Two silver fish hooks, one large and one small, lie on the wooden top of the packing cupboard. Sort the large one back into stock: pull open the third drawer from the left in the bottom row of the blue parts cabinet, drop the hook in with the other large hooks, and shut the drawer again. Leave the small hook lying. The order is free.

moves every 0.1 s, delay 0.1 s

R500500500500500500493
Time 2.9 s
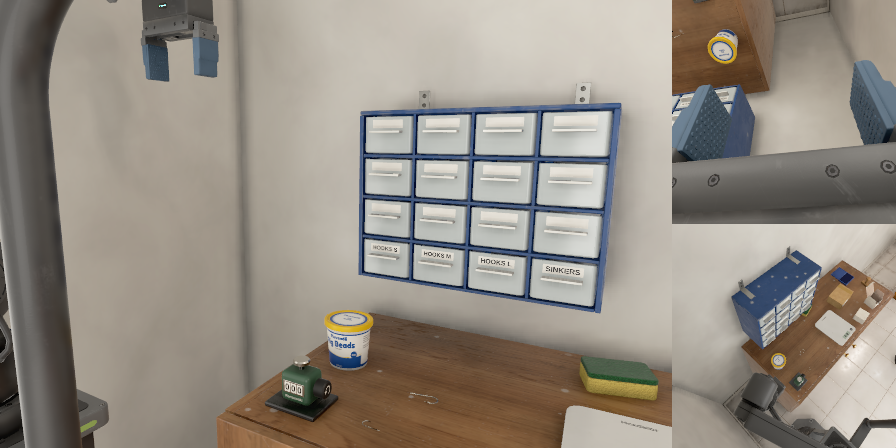C510 R441476441500600500414500551094

R506504499501500499500
R516510498502500499500
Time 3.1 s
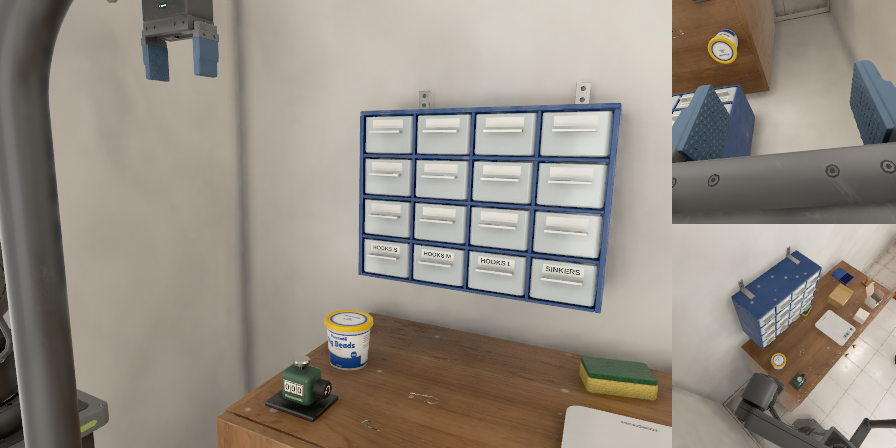C510 R441476440501600501414500551094

R527518496504500498500
R537525495506500497500
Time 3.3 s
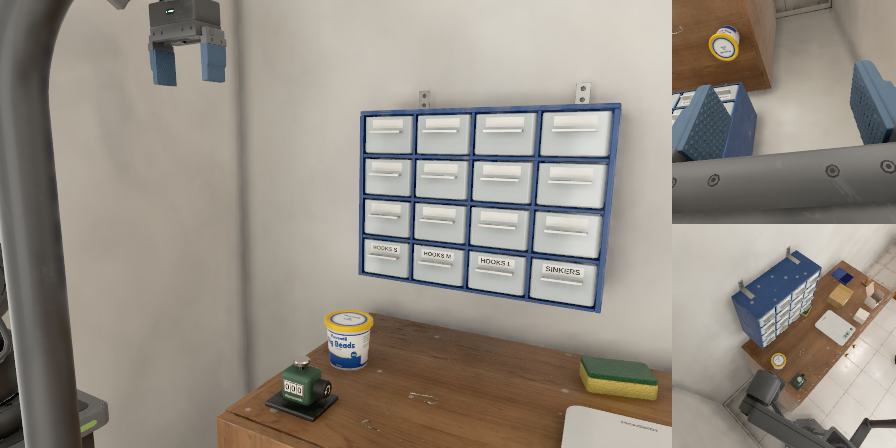C510 R447480440502600503414500551088

R544529495507500496493
R546530495507500495500
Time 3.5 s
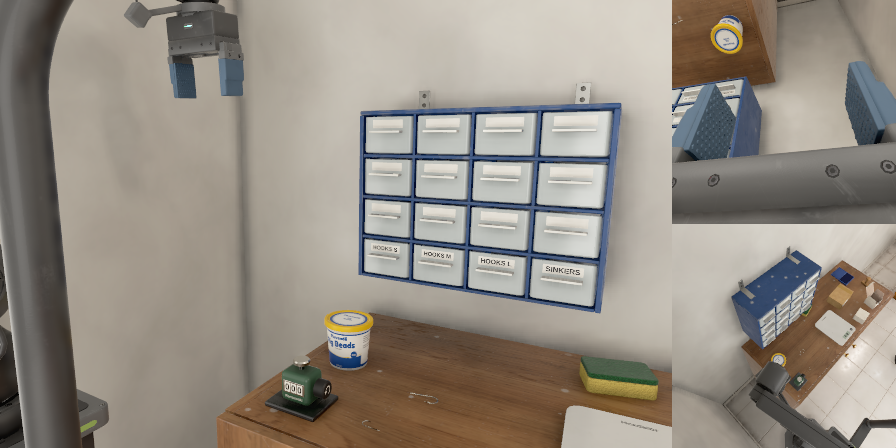C510 R456486439504600508414499551081

R546530494507500495493
R546530494507500495500
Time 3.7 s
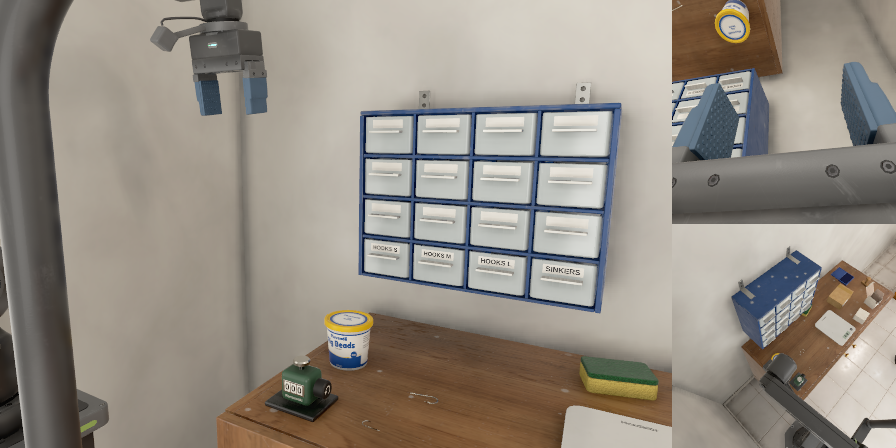C510 R465492437507599513414500551074

R547531494507500495500
R546531494507500496500
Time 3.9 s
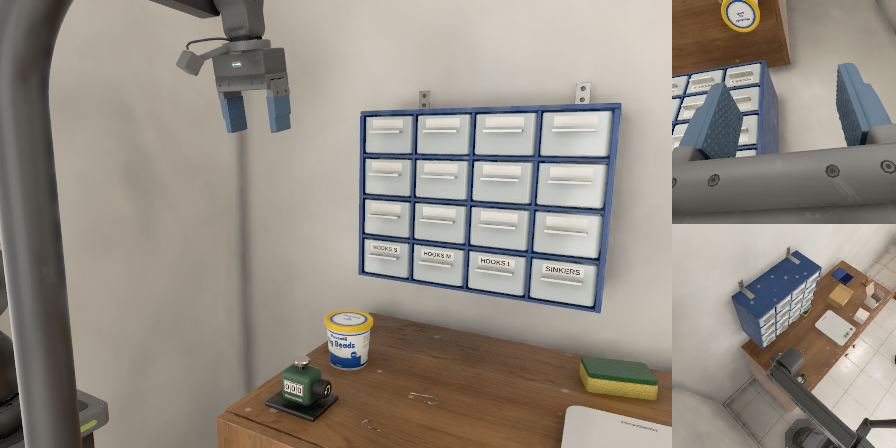C510 R475499436511598518414500551074

R546531493507500496500
R546531492507500495500
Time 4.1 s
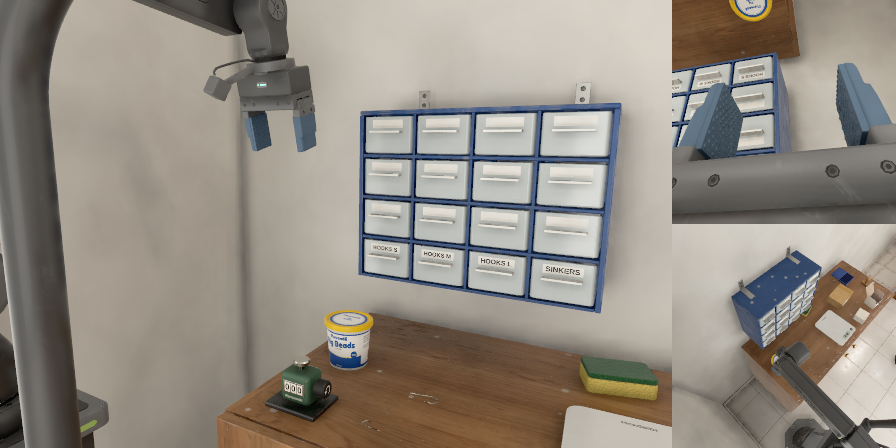C510 R482504435512597522414499551074

R546530492507500495497
R546530492506500496500
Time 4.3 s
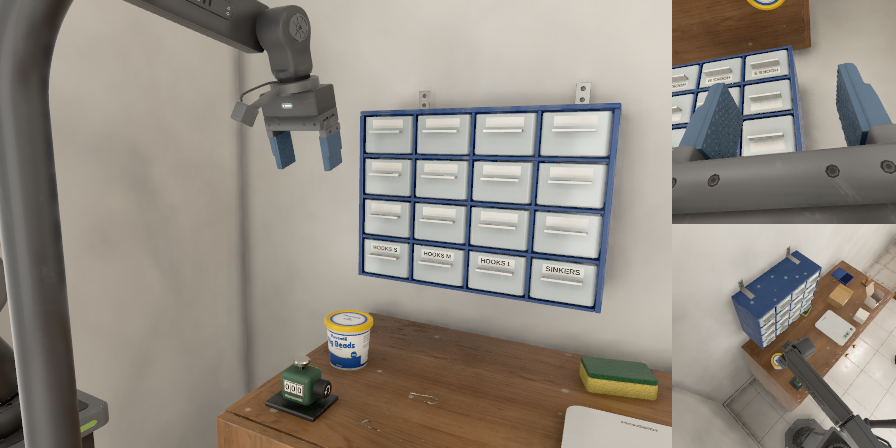C510 R494512433516595528414500551074

R546530492506500496500
R546530492506500496500
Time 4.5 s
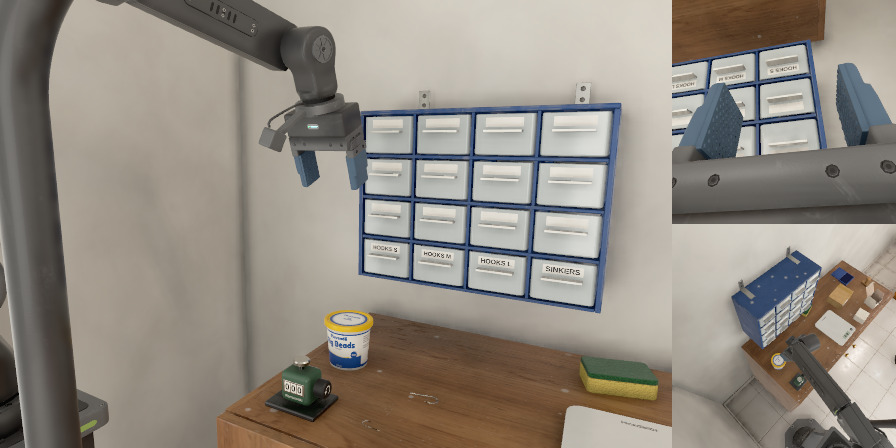C510 R504518431519593532414500551071

R545530491507500496500
R545530491507500496500
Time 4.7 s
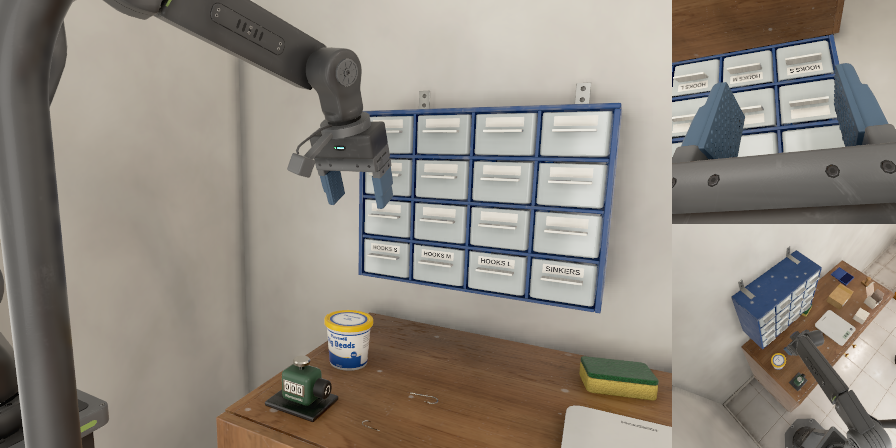C510 R514524429521591537414500551071

R545530491506501496500
R546530492506501496500
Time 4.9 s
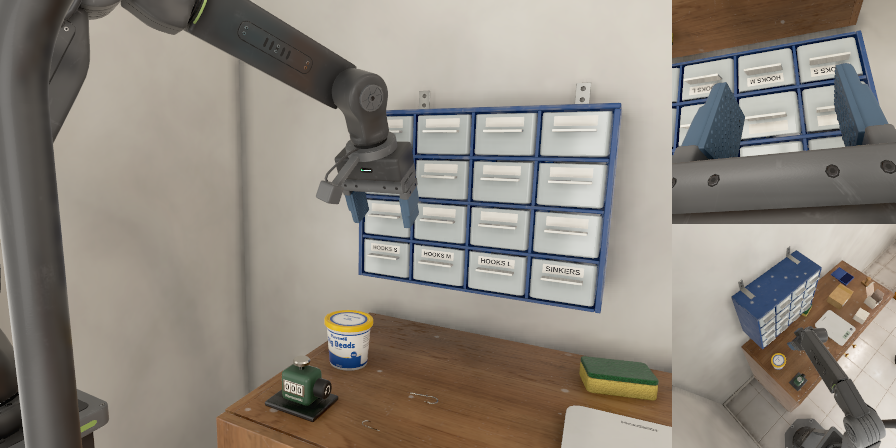C510 R521529428523589540414500551071

R546530493507500495500
R546530494507500495500
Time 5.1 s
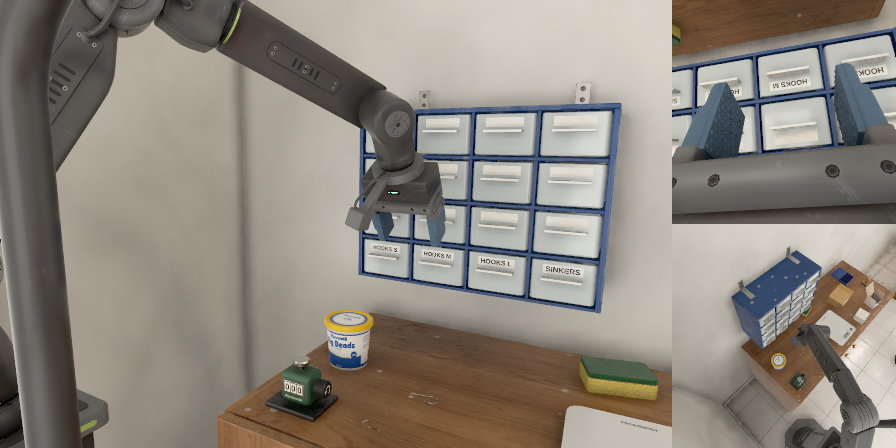C510 R531536426526586544414500551071

R546530497508500495500
R546529500509500495500
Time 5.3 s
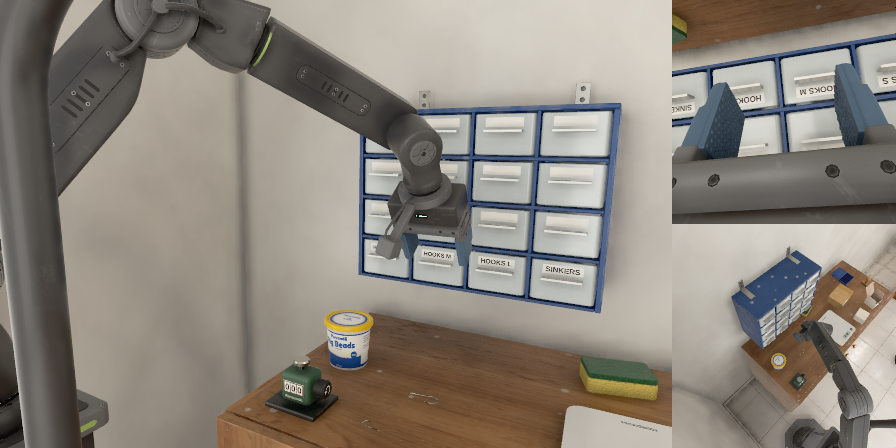C510 R540542425529583548414500551071

R541525504509500495500
R534520509509500495500
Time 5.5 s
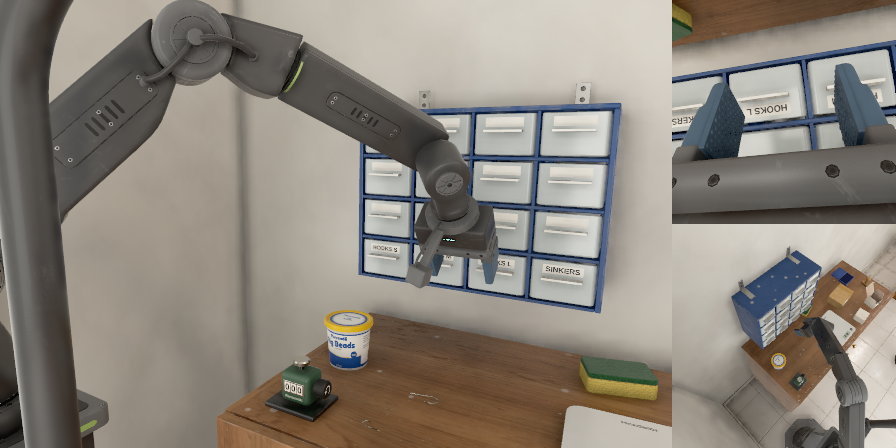C510 R550548425532578554414500551071

R524513512507500496500
R514506512
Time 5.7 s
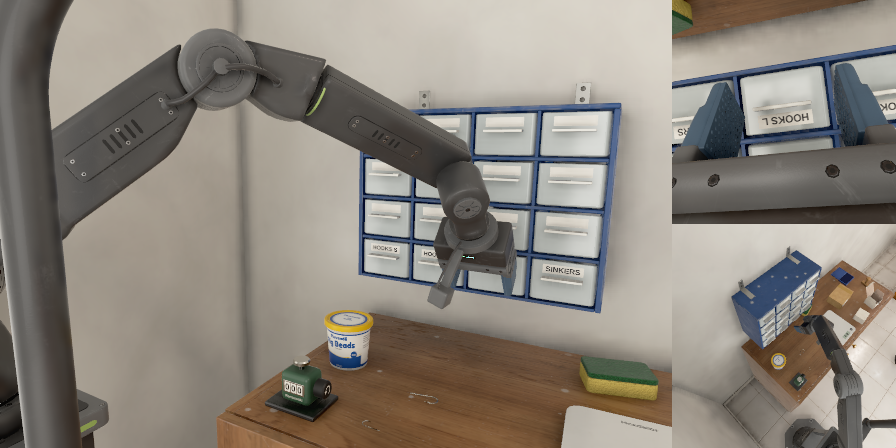C510 R558553427535573559414500551071

R508501512501500499500
R505500511501500499493
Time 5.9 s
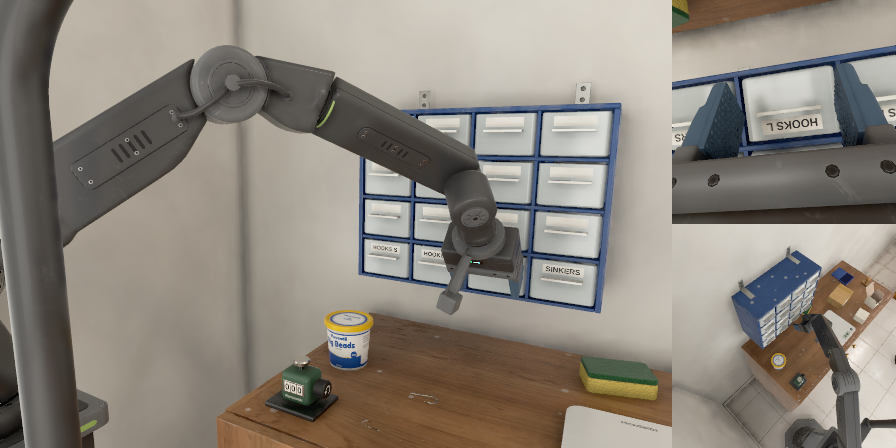C510 R559553430535572560414500551071

R504500508
R502500505500500500500
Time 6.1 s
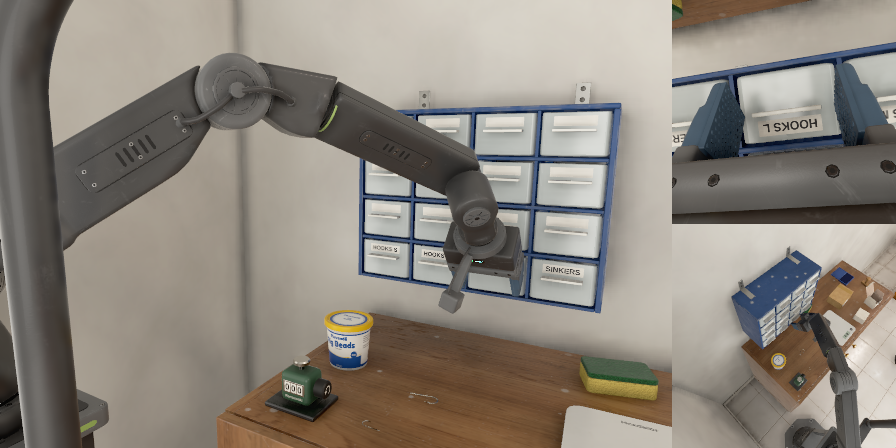C510 R560553432536572560414500551071

hold
hold
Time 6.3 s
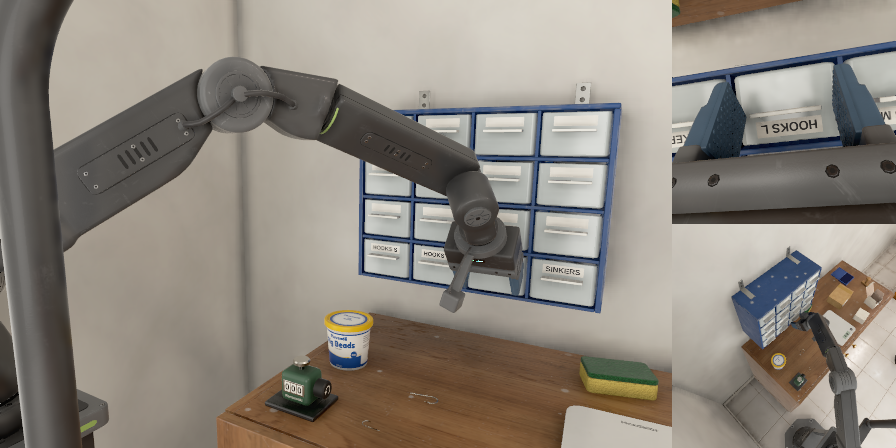C510 R561553432535572560414500551064

R500500500500500500493
hold
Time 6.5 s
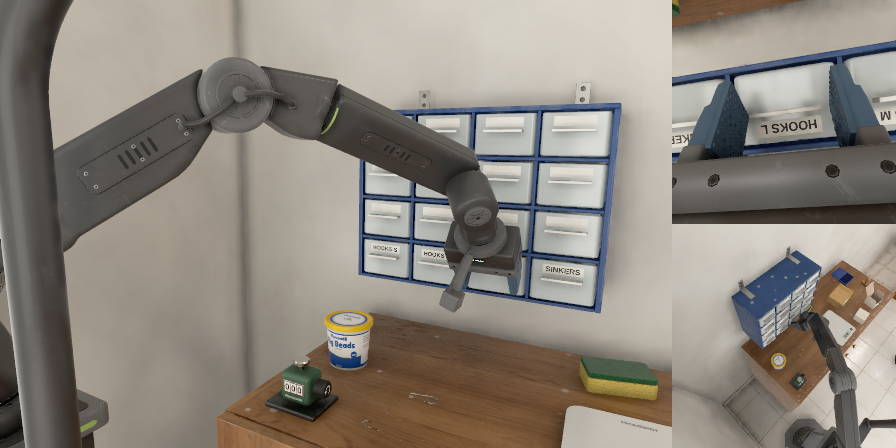C510 R561553432536572560414500551057

R499499501500500500493
hold
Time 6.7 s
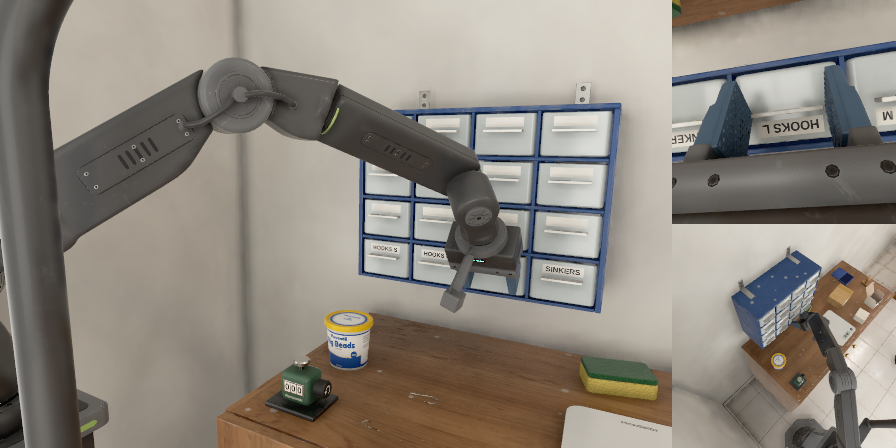C510 R561553432536572560414500551055

hold
R498499498
R496499493500500500493
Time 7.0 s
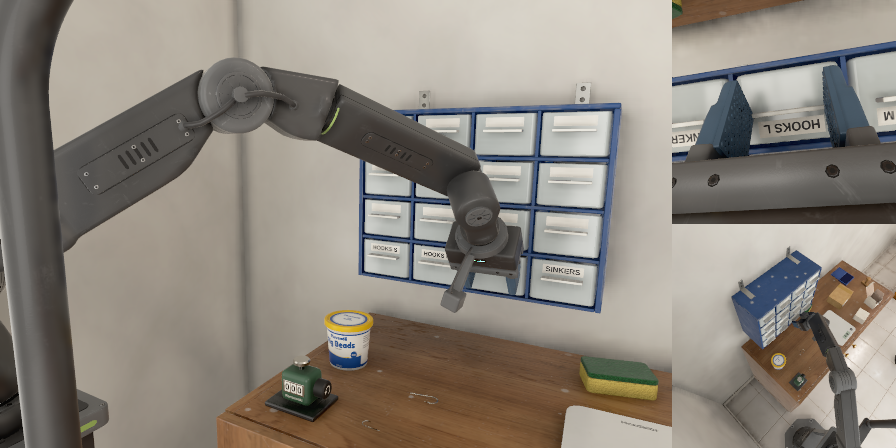C510 R561553432536572560414500551055

R492499486500500500504
R488499479
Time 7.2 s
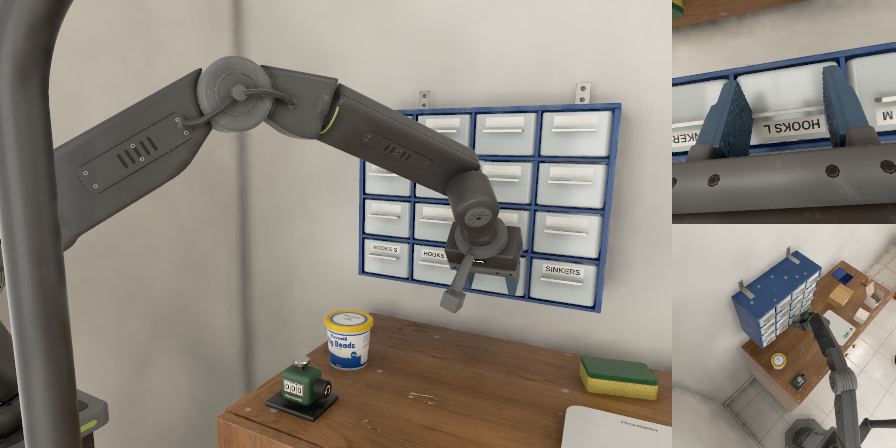C510 R560553430536572560414500551055

R484499473
R483499470
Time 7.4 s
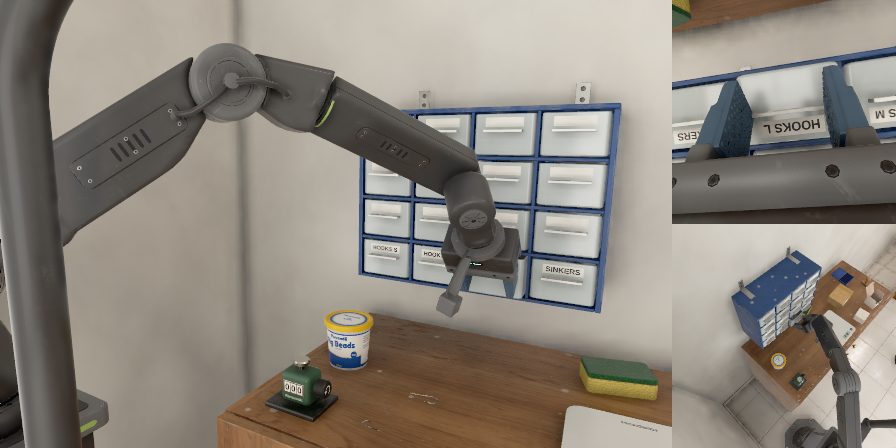C510 R557553425536572560414500551055

R485499474
R489499481
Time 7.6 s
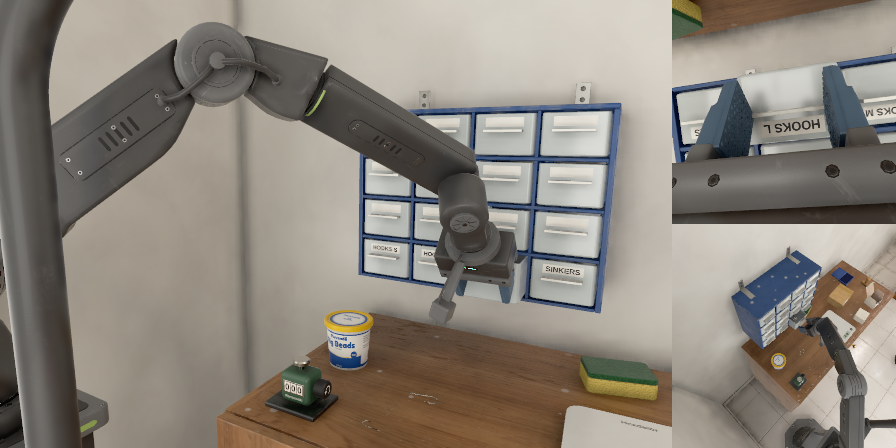C510 R554553419536572560414500551055

R493499488
R496499493500500500515
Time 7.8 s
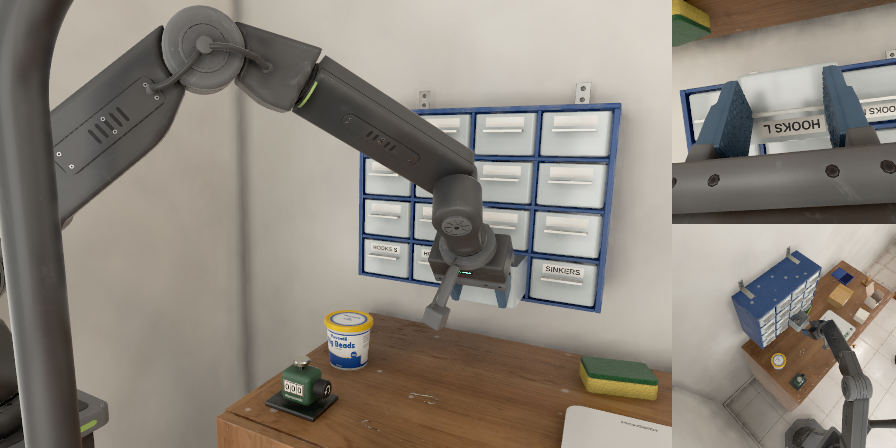C510 R551553416536572560414500551055

R498499496
hold
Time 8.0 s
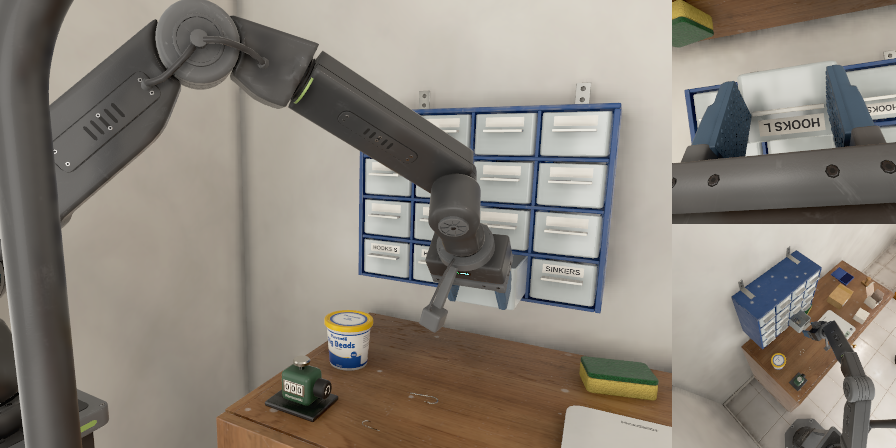C510 R551553415536572560414501551064

R499501499
hold
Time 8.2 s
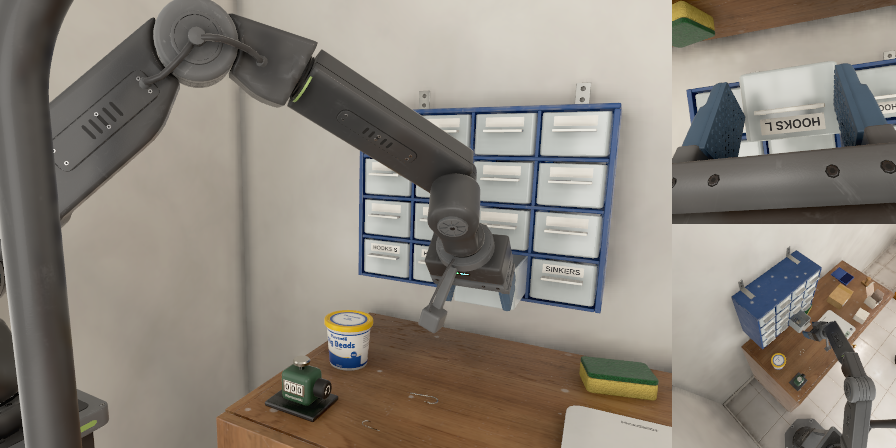C510 R551553414536572560414500551070

hold
hold
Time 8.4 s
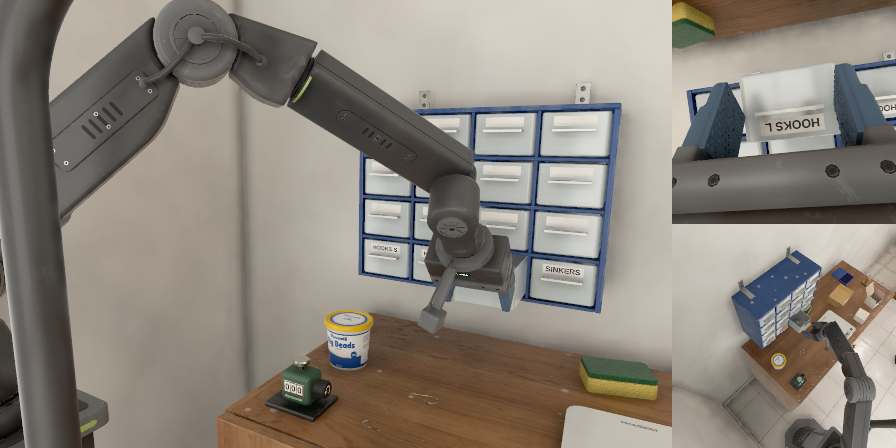C510 R551553414536572560414500551070

R499502499499502504500
R497504498498505507500
R494507497497509510500
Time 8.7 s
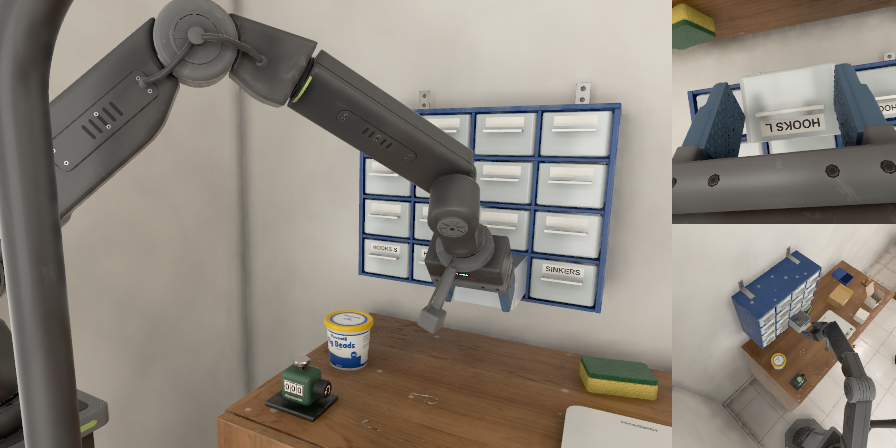C510 R550553414535574558415498553070

R492509497497512513500
R492512498497513514500
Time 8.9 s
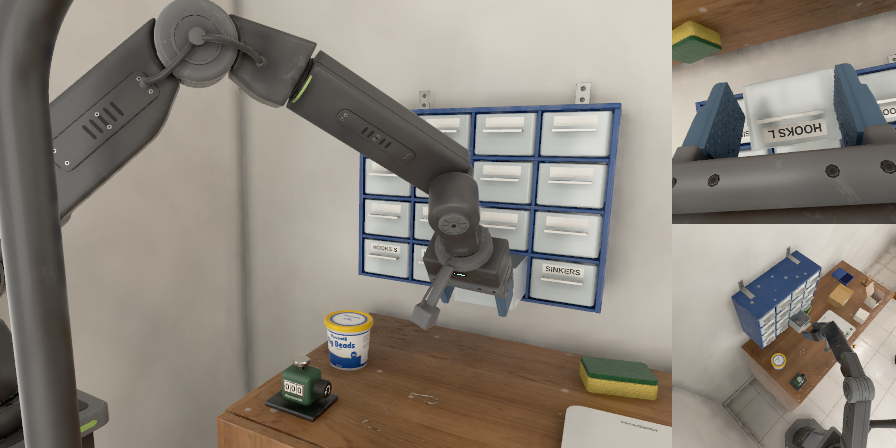C510 R549554413533576555418494557070

R491514500497513514500
R491516500496514513500
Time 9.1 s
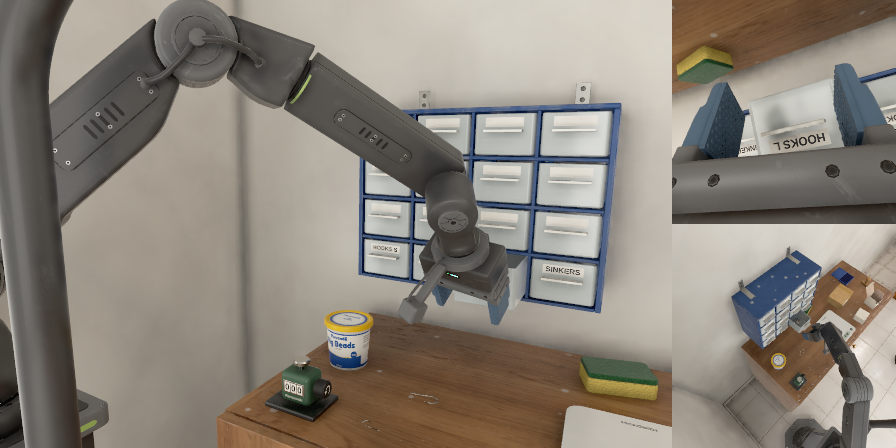C510 R547558413529582550427486567070

R491517500496515512500
R491517501496516512500
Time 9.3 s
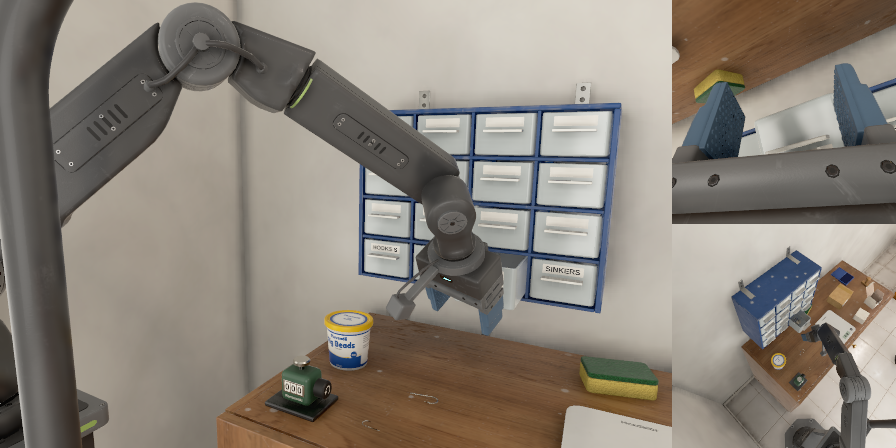C510 R546560413527585546433482572070

R491517501496516512493
R492518501496516511500
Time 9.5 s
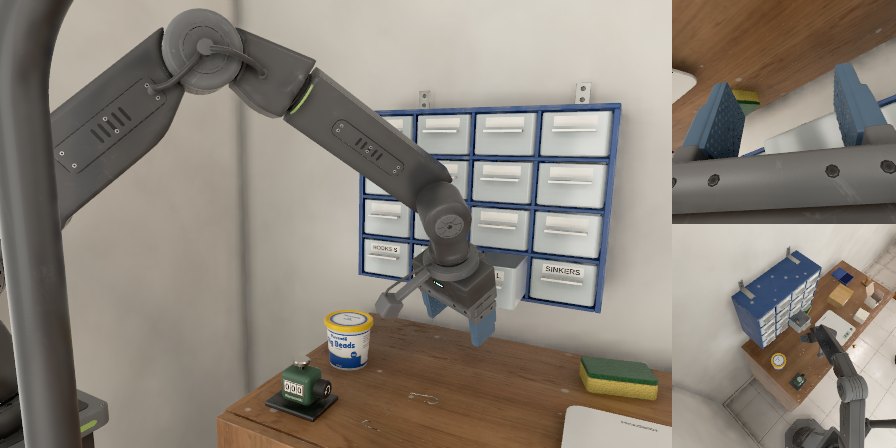C510 R543565413524589539447478582070

R492519501496516511500
R492519501496516510500
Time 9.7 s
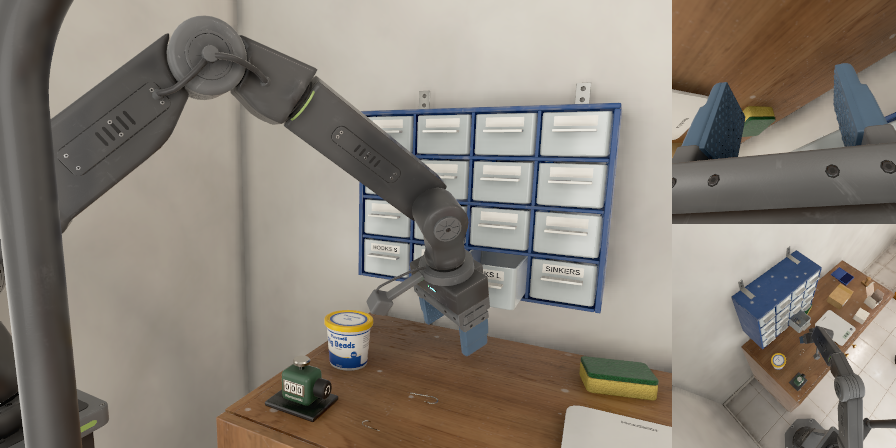C510 R542569413520592534458477588070

R492518501495516510500
R492518501495517509493
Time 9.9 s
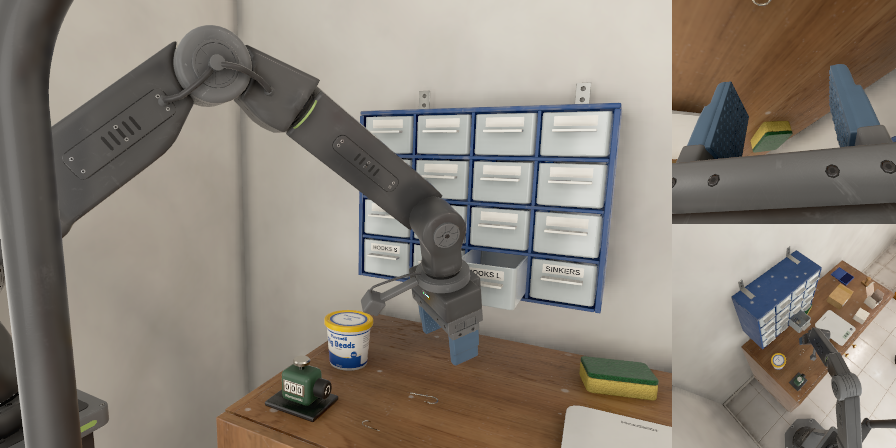C510 R540571413518594530467477592063

R493517501495517509500
R493518500494517509493
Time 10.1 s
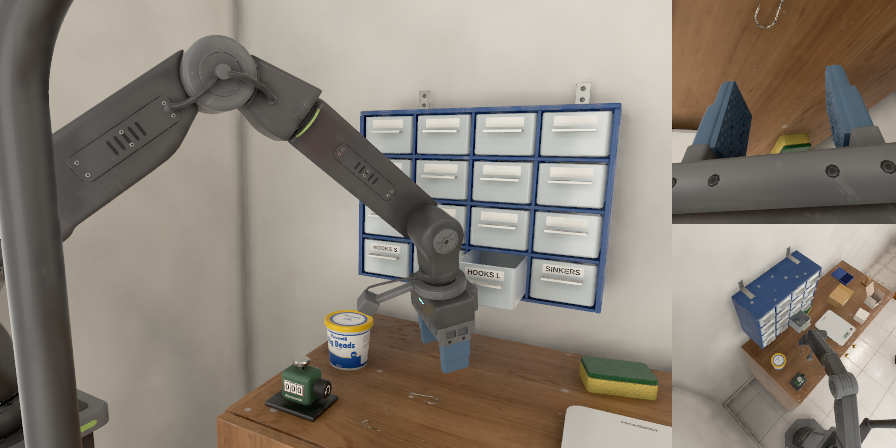C510 R538576414514596523484479596056

R494517500493517508500
R493517501493517507493
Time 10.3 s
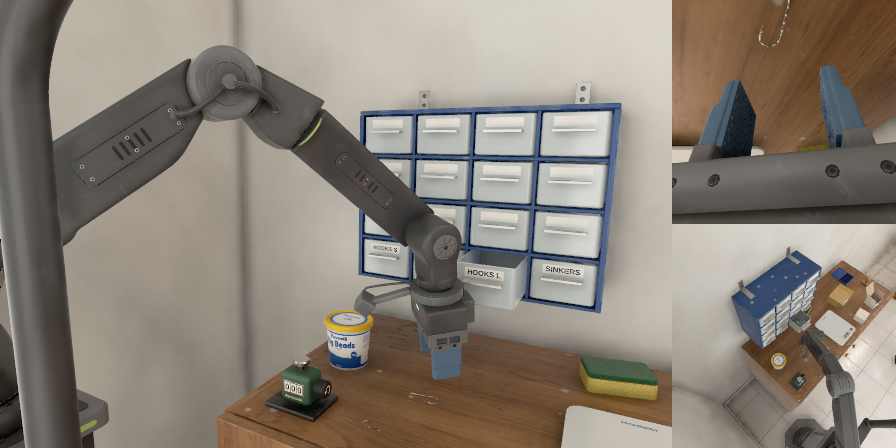C510 R537579413511598519494482598049

R494516501493517506500
R494516501493517506496
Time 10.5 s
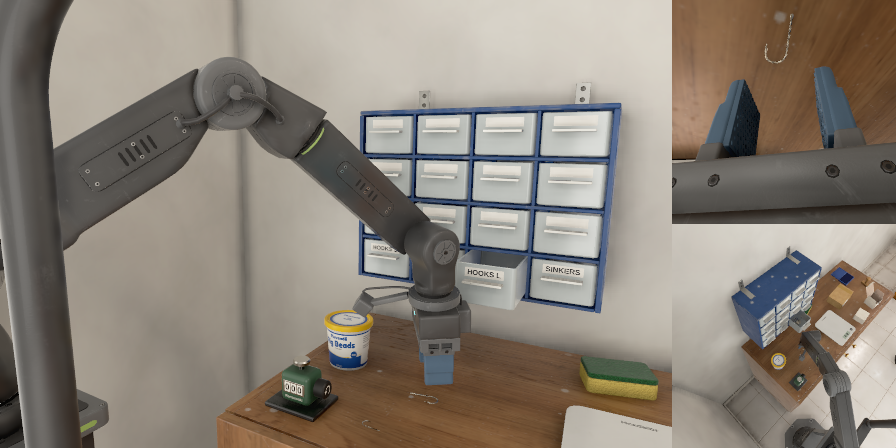C510 R535583414507599511510489599042

R494515501493516505500
R495511501495513504500
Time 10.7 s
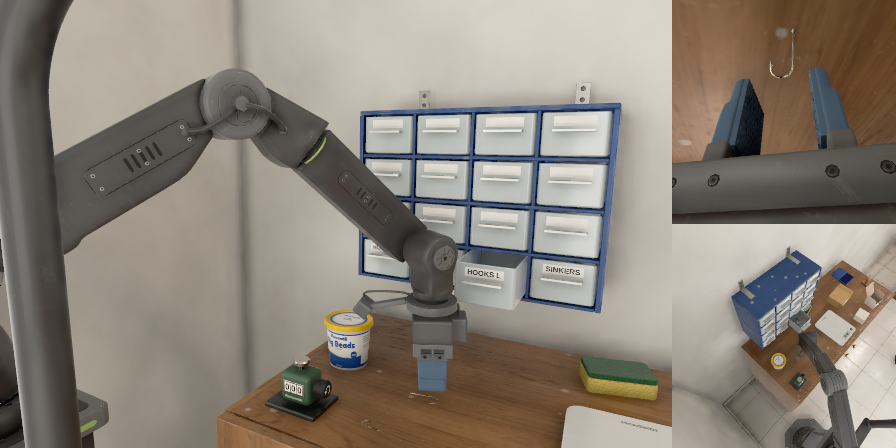C510 R534587414503600505522494597038

R497508500496509503500
R499504501
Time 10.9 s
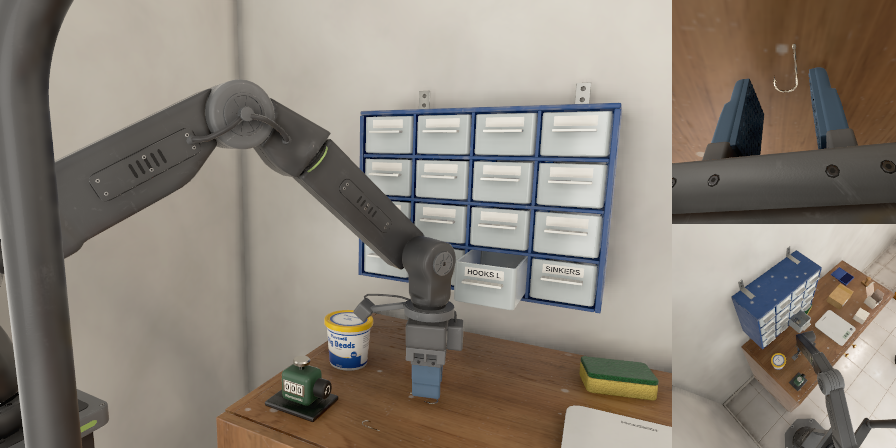C510 R533589414501600502529498596038

hold
R500500500500500500500
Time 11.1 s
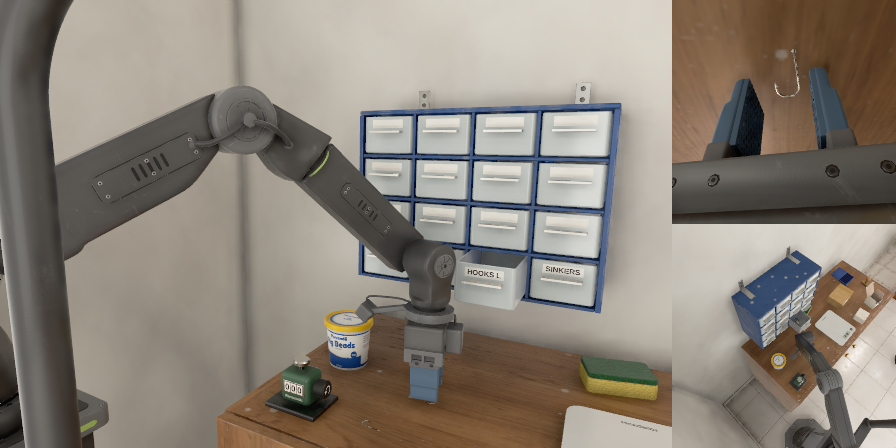C510 R533590414500600500533500594038

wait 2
R500502500
R500505500
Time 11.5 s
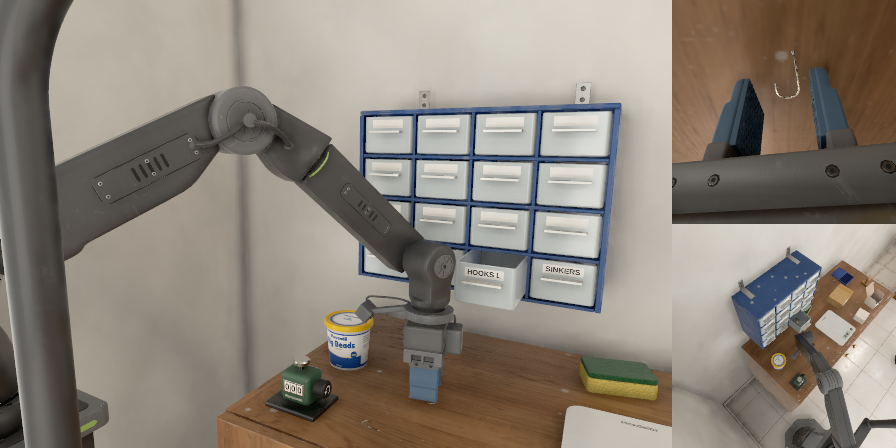C510 R533590414500600500533500594038

R500506501
R500506501
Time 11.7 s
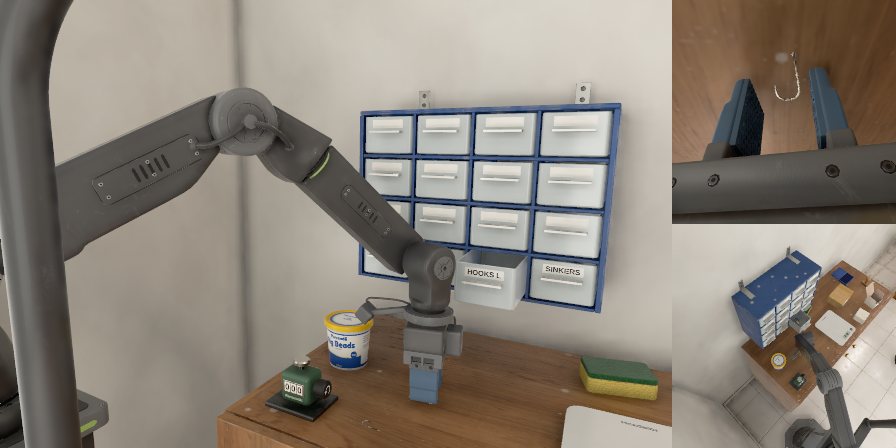C510 R533591414500600500533500594038

R500506501
R500506500
